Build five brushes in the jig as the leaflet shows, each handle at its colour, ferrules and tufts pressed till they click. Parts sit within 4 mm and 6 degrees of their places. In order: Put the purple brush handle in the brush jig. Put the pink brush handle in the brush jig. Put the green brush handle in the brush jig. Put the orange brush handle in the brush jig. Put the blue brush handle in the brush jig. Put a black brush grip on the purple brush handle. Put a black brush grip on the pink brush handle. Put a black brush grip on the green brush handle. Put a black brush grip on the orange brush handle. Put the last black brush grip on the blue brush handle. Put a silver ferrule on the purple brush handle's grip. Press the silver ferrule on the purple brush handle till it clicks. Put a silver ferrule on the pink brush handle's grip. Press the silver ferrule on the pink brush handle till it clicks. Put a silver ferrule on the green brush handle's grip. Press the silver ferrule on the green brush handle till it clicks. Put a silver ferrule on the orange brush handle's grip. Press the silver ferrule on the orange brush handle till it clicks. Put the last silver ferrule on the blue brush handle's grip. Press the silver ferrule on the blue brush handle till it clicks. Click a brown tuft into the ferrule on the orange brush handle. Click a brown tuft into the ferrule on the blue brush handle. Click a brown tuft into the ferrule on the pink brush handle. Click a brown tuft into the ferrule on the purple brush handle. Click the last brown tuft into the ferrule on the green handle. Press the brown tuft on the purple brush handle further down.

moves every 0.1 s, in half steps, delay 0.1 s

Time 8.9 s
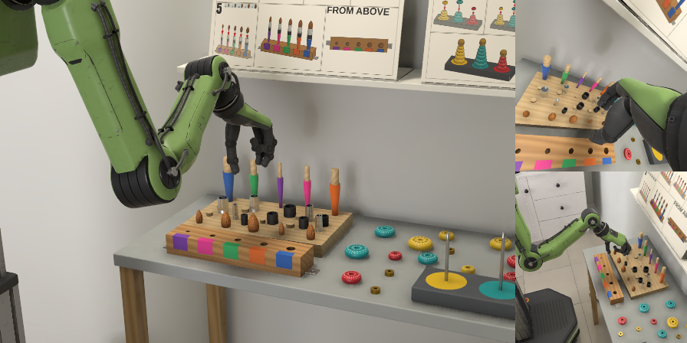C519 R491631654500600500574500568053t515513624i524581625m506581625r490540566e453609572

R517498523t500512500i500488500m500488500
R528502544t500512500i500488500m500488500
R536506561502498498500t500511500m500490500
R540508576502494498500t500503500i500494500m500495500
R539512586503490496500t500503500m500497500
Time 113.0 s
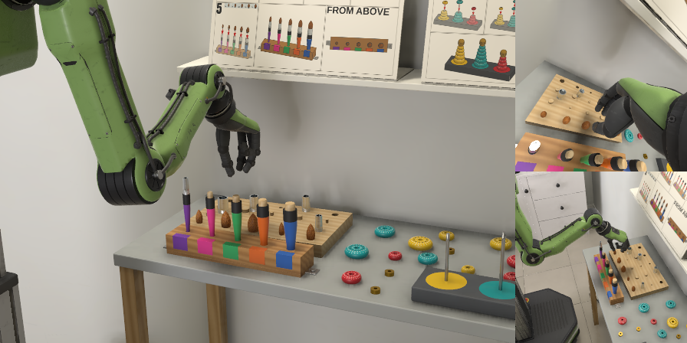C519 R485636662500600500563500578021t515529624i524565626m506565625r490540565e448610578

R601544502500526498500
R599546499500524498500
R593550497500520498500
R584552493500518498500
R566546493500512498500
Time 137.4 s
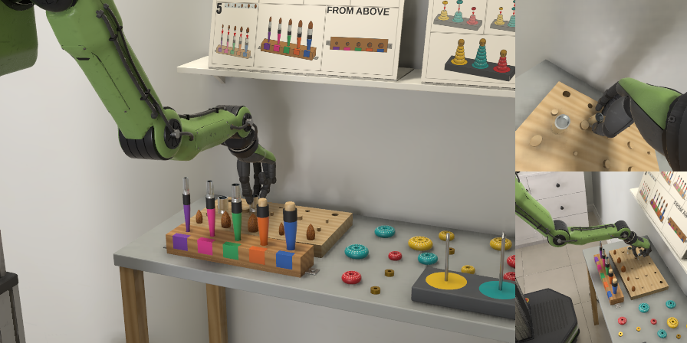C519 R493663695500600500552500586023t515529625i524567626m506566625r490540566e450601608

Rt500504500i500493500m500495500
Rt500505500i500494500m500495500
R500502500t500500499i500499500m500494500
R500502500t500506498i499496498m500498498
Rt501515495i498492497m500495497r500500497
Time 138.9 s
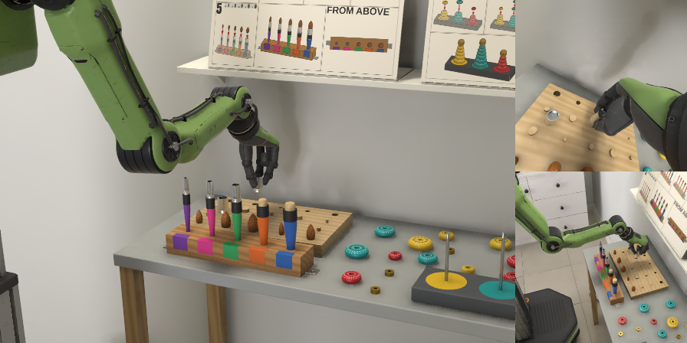C519 R495649685500600501559499581012t515533624i525560625m506560625r490541558e451605599

R510460413498520502500r500501499
R508466408498522502500
R505470406500524500500
R503474404500524500500t504522492r500501499
R503478407498524500500
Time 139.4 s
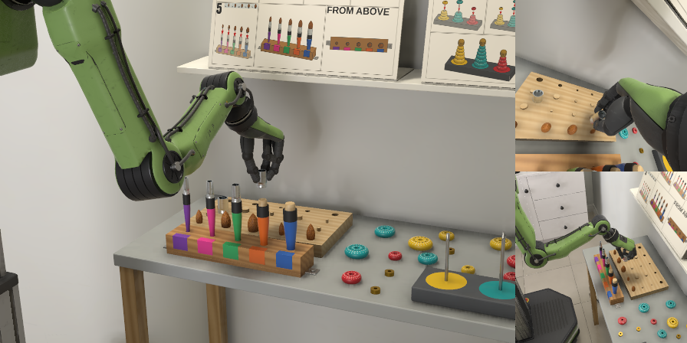C519 R497639660500600501574499567012t515533624i524560626m506560625r490542556e453608578

R502482413498524500500
R500488427498520500500
R499494447498514500500
R498498467498510500500
R500502484
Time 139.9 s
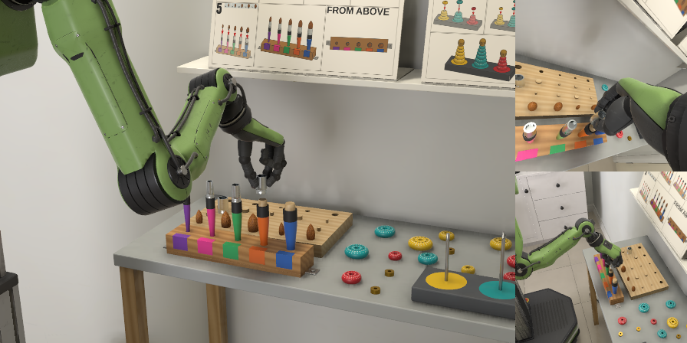C519 R497635640500600500585500553012t515533624i524561626m506560625r490543556e458606558

R501502492500502500500
hold
R500500500
hold
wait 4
R500506498
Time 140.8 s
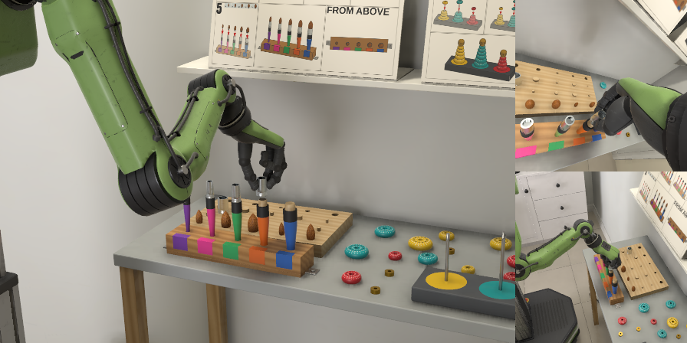C519 R497636639500600500586500552012t515533624i524561626m506560625r490543556e459605555

R500512498
R500514498500498500500
R500514500
R498514500500496500500
R498512500
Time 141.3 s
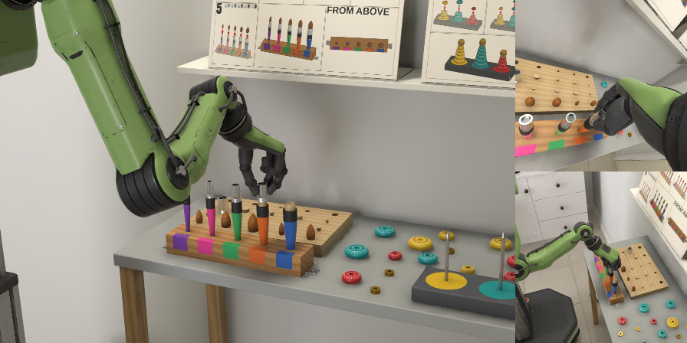C519 R498639638500600500585500553012t515533624i524561626m506560625r490543556e458605555

hold
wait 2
Rt502511497i499493498m500495498
Rt501500500i500499500m500499500
R498498500t500499500i500502500m500502500
Rt500498500i500503500m500503500
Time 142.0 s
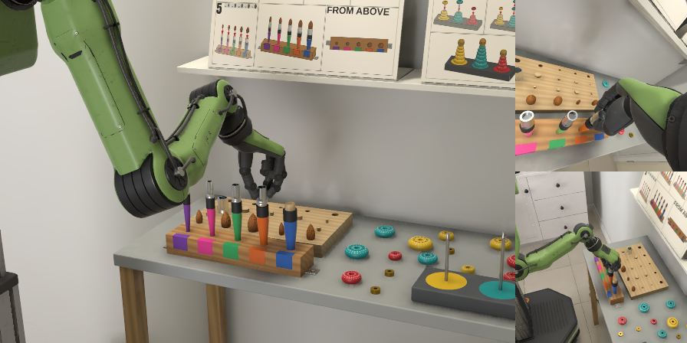C519 R497640638500600500584500554013t515532624i524561626m506561625r490543556e457606554

Rt500497500i500504500m500504500
R500496500t500495500i499506500m500506500r500499502
R500480502500504500500t500496500i499504500m500504500r500499505
R500464502500506500500t500506500i500493499m500495500r500498510
R500472500t500506500i500493499m500495500
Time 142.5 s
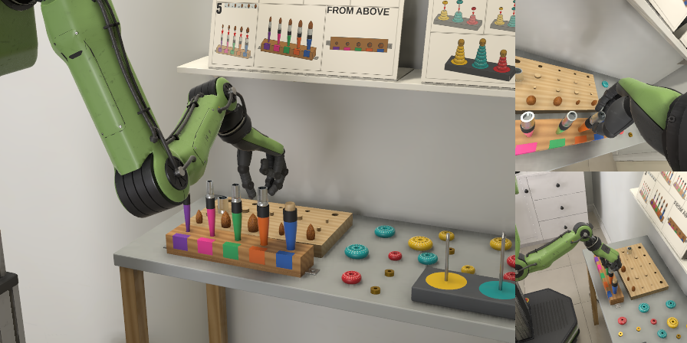C519 R497638638500600500585500553025t515527624i524567626m506567625r490542558e458605555

R500486500498502500500t500506500i500493500m500495500
Rt500505500i500495500m500495500
R500500500t500504500i500495500m500495500
R500502500t500504500i500494500m500495500
R500502500t500505500i500494500m500494500
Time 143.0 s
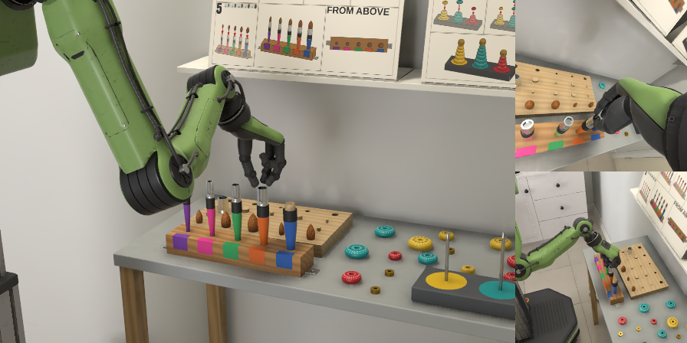C519 R497634638500600500586500551008t515535625i524557626m506559626r490541566e459605556

R500502500t500505500i500494500m500495500
R500504500t500505500m500494500
R500506500t500503499i499497499m500498499
R500508500500498500500t500509497i498495498m499495498r500500499
R498516500500496500500t501513495i498494497m499494497r500500497
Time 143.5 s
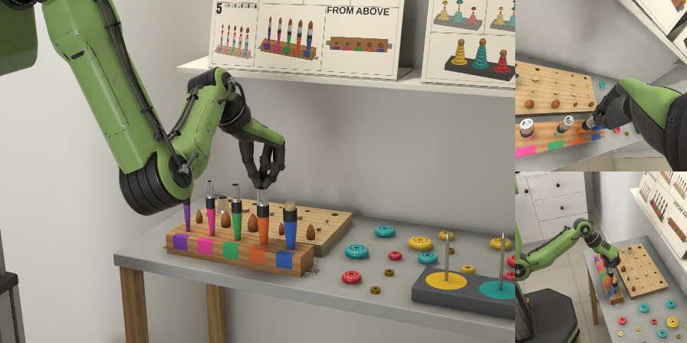C519 R497635638500600500586500551000t515541625i524551626m507551626r490541566e459605556

R496528497500494500500t501514495i498494497
R497536494t502519492i498491496m500492496r500500497
R501542492498496502500r500500497
R505544491495498503500
R508542489r500500497
